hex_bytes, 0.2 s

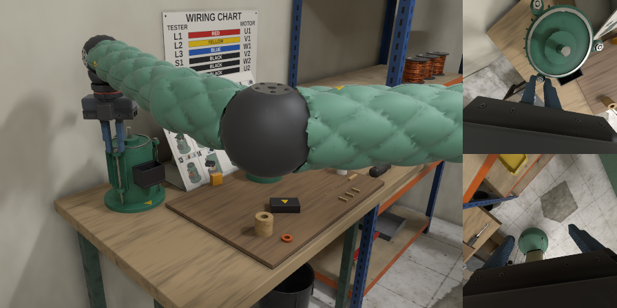R 900 163 1299, 0 100 0, 96 0 29, 110. L -272 322 828, 0 100 0, 100 0 0, 17. Base. Camera 1296, 0 38 93, 100 0 0

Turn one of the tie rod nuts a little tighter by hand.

8008008008008008000008028007F6800800800D87800800800
